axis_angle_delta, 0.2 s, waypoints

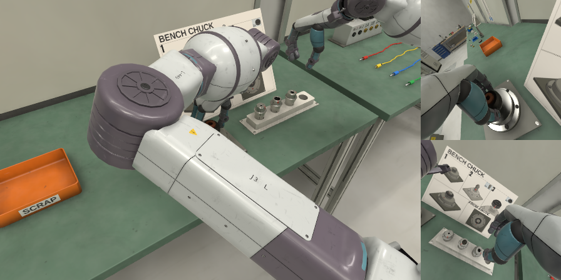R 775 -68 211, 0 0 -100, 98 20 0, 45, tips 21 25 153, 30 91 155, 6 91 154. L 711 255 87, 1 0 -100, 18 -98 0, 49, tips 23 -23 153, 31 -94 155, 6 -91 155. Camera 111 528 669, 66 -30 -69, -39 -92 3

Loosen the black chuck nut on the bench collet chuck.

right position: 0.0 0.0 0.0; rotation: 0.98 -0.18 0.06 0.1; gripper: 4.5; thumb: 0.0 0.0 0.0; index: 0.0 0.0 0.0; middle: 0.0 0.0 0.0
left position: 0.0 -0.4 -0.1; rotation: -0.01 0.06 1.00 8.0; gripper: 3.4; thumb: 0.0 -0.3 0.0; index: 0.0 0.4 0.0; middle: 0.0 0.3 0.0
